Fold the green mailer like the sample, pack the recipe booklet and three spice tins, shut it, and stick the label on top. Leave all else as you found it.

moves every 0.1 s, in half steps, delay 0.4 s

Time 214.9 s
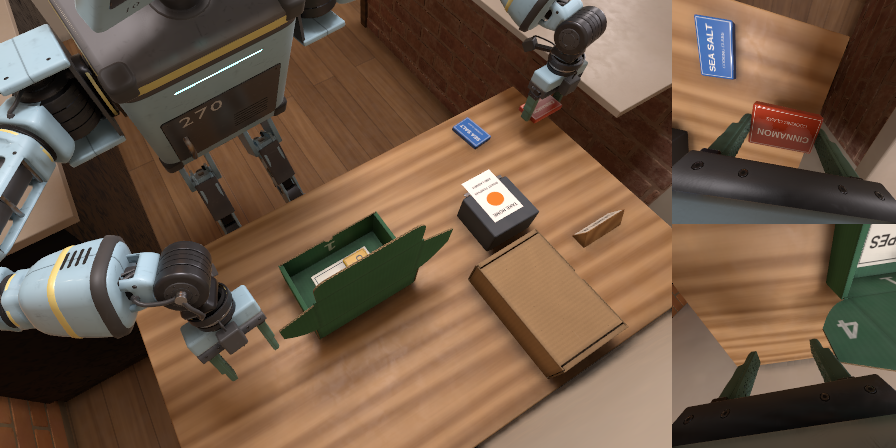C561 R459677283526591467580499560070e369620295 L616696429500600500586500552084e562624481

L482480484
L460462466500504500500
L434466447500514500500
L415480432501524501500
L405492425501532501500e509490483
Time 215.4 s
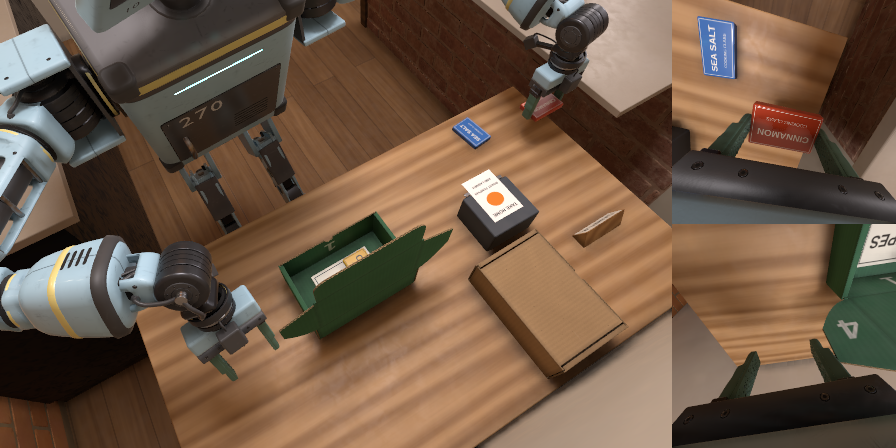C561 R460677283526591467580500560070e369620295 L614693427500600500586500551084e561624482

L401498417499538501500e511488473
L398500414499540501500e514490462
L395502417500538503500e517490451
L397500416500538503500
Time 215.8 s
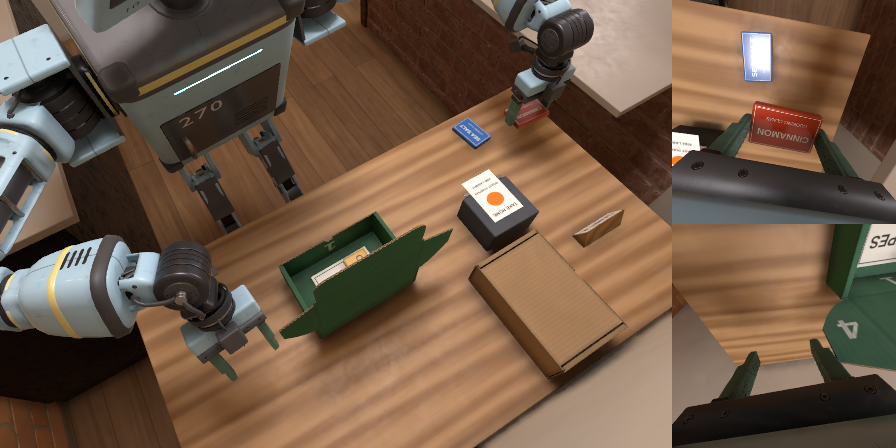C561 R459677283526591466580500560070e369619295 L598689414501600501593499537084e562623481

L398500417499538501500
L398500417499540501500
L399502419500538500500e512486410
L398502417500538500500e506486398
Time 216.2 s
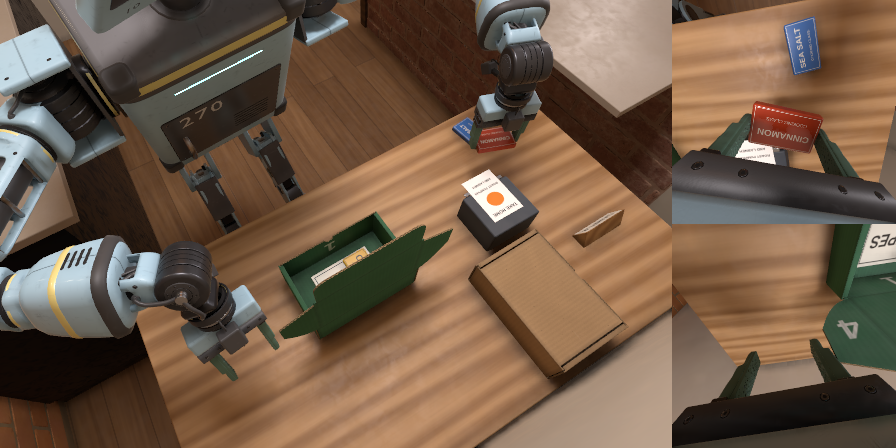C561 R459677283525591467580500560070e369620295 L576690396500600501600500508084e565621470

L398502417499538501500e501488398
L398502417500538503500e494494394
L399498419500540500500e483492385
L398500417500540500500e476498386
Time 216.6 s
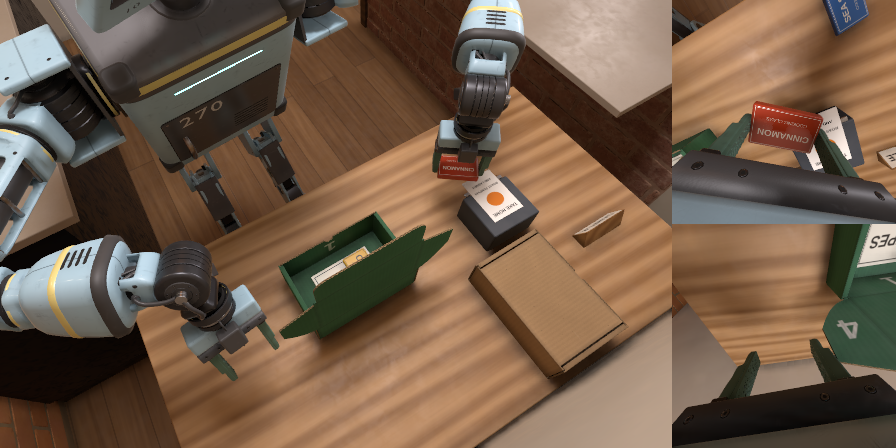C561 R459677283526591466580500560070e369619295 L554690377501600500598499479084e568618451

L400502416499538501500e466500387
L398502417499538501500e456502388
L398498417499538501500e444504388
L398500417499538501500e437506395
